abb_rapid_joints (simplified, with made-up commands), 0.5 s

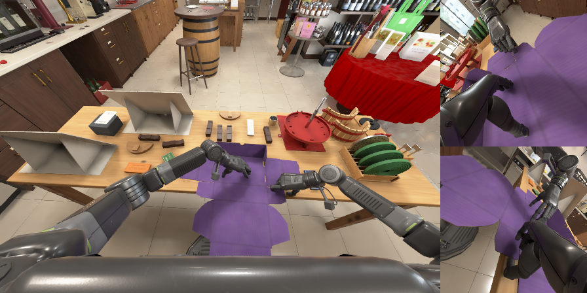R joints 5 60 -32 99 98 -54 -75, 316 -278 806, 2 9 -100, 18 98 9, 26, tips 16 18 107, 16 75 108, 7 43 74, -10 40 66, -21 39 60. L joints 42 13 -66 80 67 -58 -41, 396 -75 815, 1 -3 -100, 0 100 -3, 96, tips 15 11 122, 21 -106 124, 4 -106 125, -13 -107 122, -28 -104 102. Torso joints 379. Base. Head 0 52. Camera 64 -1 1465, 62 0 -78, 0 -100 0
T_ROB_R: MoveAbsJ [5.1,60.3,-31.6,99.1,97.8,-53.9,-75.2], v10, fine, tool0;
T_ROB_R: g_MoveTo 26.0;
T_ROB_R: Set_thumb [16.2,18.2,106.6];
T_ROB_R: Set_index [16.5,75.1,107.9];
T_ROB_R: Set_middle [6.6,43.3,74.2];
T_ROB_R: Set_ring [-10.0,39.8,66.2];
T_ROB_R: Set_little [-20.9,39.2,59.7];
T_ROB_L: MoveAbsJ [42.0,13.1,-65.8,79.7,66.5,-57.8,-41.2], v10, fine, tool0;
T_ROB_L: g_MoveTo 96.0;
T_ROB_L: Set_thumb [15.0,11.2,122.4];
T_ROB_L: Set_index [21.0,-105.8,124.2];
T_ROB_L: Set_middle [3.7,-106.2,125.2];
T_ROB_L: Set_ring [-12.6,-106.9,121.5];
T_ROB_L: Set_little [-28.1,-104.4,102.2];
Set_torso [378.8];
Set_base [0.0,0.0,0.0];
Set_head [0.0,51.6];

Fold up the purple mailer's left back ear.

T_ROB_R: MoveAbsJ [5.1,59.1,-32.1,97.7,97.2,-53.7,-76.1], v20, fine, tool0;
T_ROB_R: g_MoveTo 26.2;
T_ROB_R: Set_thumb [16.2,18.5,107.4];
T_ROB_R: Set_middle [6.6,43.3,74.1];
T_ROB_R: Set_ring [-10.1,39.8,65.6];
T_ROB_R: Set_little [-21.2,39.0,59.2];
T_ROB_L: MoveAbsJ [41.4,12.6,-66.4,78.2,65.9,-57.5,-40.9], v20, fine, tool0;
T_ROB_L: Set_thumb [20.8,8.2,123.4];
T_ROB_L: Set_index [21.1,-105.6,124.2];
T_ROB_L: Set_middle [1.9,-106.6,126.2];
